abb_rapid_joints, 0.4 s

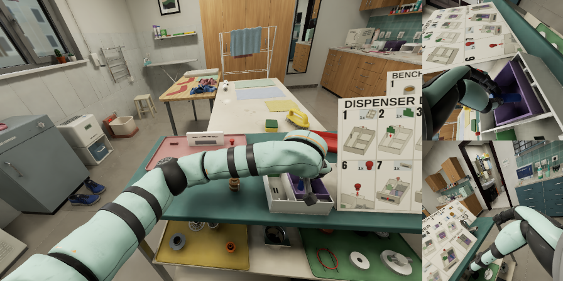R joints -33 54 100 141 -118 86 -105, 296 -469 293, 84 39 -38, 42 -91 -1, 81, tips 13 -10 103, 18 89 104, 3 90 105. L joints 87 29 -55 94 69 -92 45, 597 -42 69, 35 23 -91, -61 79 -4, 7, tips 13 -29 104, 20 -45 104, 5 -52 105. Torso joints 156. Base. Head 25 21. Camera 206 38 437, 73 40 -55, 42 -90 -11
T_ROB_R: MoveAbsJ [-32.9,53.9,100.2,140.6,-117.9,85.6,-105.0], vmax, fine, tool0;
T_ROB_R: g_MoveTo 80.6;
T_ROB_R: Set_thumb [12.6,-10.3,103.3];
T_ROB_R: Set_index [17.8,89.0,104.3];
T_ROB_R: Set_middle [3.4,89.6,105.3];
T_ROB_L: MoveAbsJ [87.0,28.6,-54.7,93.8,68.9,-92.2,44.5], vmax, fine, tool0;
T_ROB_L: g_MoveTo 7.4;
T_ROB_L: Set_thumb [12.6,-28.8,104.0];
T_ROB_L: Set_index [20.1,-45.4,104.2];
T_ROB_L: Set_middle [5.3,-52.3,105.0];
Set_torso [156.1];
Set_base [0.0,0.0,0.0];
Set_head [25.4,21.1];

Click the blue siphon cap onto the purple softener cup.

T_ROB_R: MoveAbsJ [-32.9,54.1,100.0,140.5,-118.1,85.6,-104.9], vmax, fine, tool0;
T_ROB_L: MoveAbsJ [86.4,28.4,-55.0,93.4,68.2,-91.5,44.2], vmax, fine, tool0;
T_ROB_L: g_MoveTo 0.0;
T_ROB_L: Set_thumb [14.5,-49.3,95.3];
T_ROB_L: Set_index [18.4,-38.7,101.6];
T_ROB_L: Set_middle [4.0,-38.3,97.9];
Set_head [25.3,21.1];
